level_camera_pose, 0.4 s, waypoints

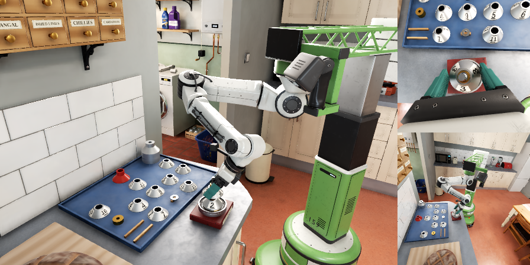R 52 576 832, -52 84 17, 31 0 95, 73. Base. Camera 689, 0 40 92, 100 -1 0
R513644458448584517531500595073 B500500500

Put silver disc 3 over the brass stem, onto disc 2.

R513653458448584517531500595067
